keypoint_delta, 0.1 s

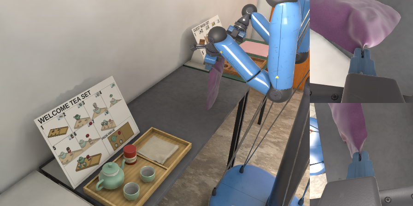R 378 578 1430, -47 85 -24, -81 -30 51, 2. L 255 578 1235, 2 85 53, -33 50 -80, 2. Base. Camera 863, 0 54 84, 100 -1 0

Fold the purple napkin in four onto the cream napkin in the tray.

R506496500500500500494497505 L497497501501500500505495507 B500500500
